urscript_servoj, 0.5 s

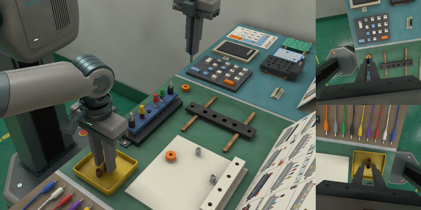R joints 99 46 -106 120 -89 79 -15, 519 -222 27, 0 0 -100, -100 4 0, 29. L joints 118 43 -110 118 -73 80 -22, 518 204 149, 0 0 -100, 100 -5 0, 10. Torso joints 597. Base. Camera 904 -568 622, -43 65 -63, 83 56 0
servoj([1.7310, 0.8089, -1.8491, 2.0942, -1.5557, 1.3734, -0.2597]) # right
rq_move(198) # right
servoj([2.0520, 0.7475, -1.9180, 2.0618, -1.2661, 1.4046, -0.3906]) # left
rq_move(234) # left
set_torso([0.597])
set_base([0.000, 0.000, 0.0000])

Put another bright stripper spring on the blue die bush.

servoj([1.7682, 0.7042, -1.8058, 1.9766, -1.4741, 1.4129, -0.2810]) # right
servoj([2.0516, 0.7476, -1.9180, 2.0600, -1.2656, 1.4049, -0.3925]) # left
rq_move(254) # left
set_base([0.000, 0.000, 0.0001])
